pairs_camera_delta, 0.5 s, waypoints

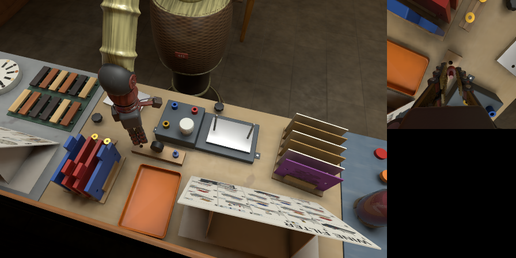R -181 24 784, -1 51 86, -25 -83 49, 19. Base. Camera 785, 2 -50 -87

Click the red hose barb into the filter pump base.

position x=+81 y=-76 z=-15 rotation rx=+0.7 ry=-0.3 rz=-0.4 grip=-19 | base forward=+0 left=+0 turn_left=+0.0
